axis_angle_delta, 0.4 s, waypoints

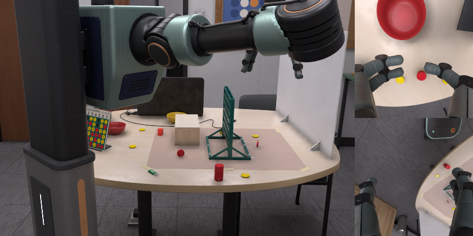R 304 -364 432, 0 0 -100, 0 100 0, 126, tips 0 -75 146, 12 74 147, -12 74 147. L 416 636 111, 10 -14 -98, -97 -25 -6, 32, tips 0 25 130, 12 -24 130, -12 -24 131. Base. Camera -533 -831 570, 69 66 -28, 69 -72 0

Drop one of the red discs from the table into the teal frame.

right position: 0.0 0.0 0.0
left position: -4.4 6.1 -3.1; rotation: 0.80 0.56 -0.20 9.5; gripper: 3.3; thumb: 0.0 0.0 0.0; index: 0.0 0.1 0.1; middle: 0.0 0.0 0.1
base: 0.0 0.0 0.0
